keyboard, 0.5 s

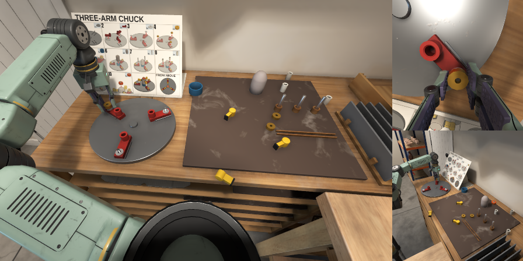R -331 428 475, 0 100 0, -96 0 -27, 27. Camera 1337, 0 78 63, 100 0 0

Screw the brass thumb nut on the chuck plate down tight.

> e1 z10
